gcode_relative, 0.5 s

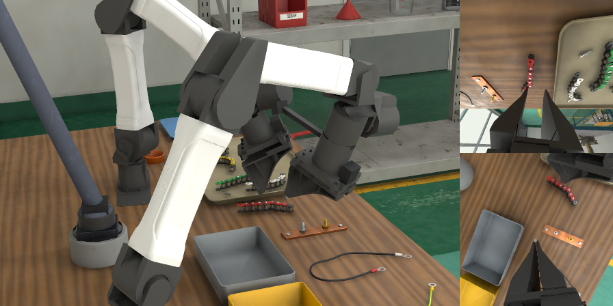R 332 -31 906, -28 27 -92, 73 69 -1, 3. L 305 138 849, 40 -1 -92, 13 99 4, 30. Camera 98 -1217 1422, 10 93 -35, 99 -12 -3

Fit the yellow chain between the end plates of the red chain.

T1 G91 G1 X-11.1 Y72.8 Z-36.1 A2.6 B6.5 C-3.0 S0.0
T2 G91 G1 X-2.3 Y65.1 Z28.4 A1.6 B9.8 C-14.8 S30.0
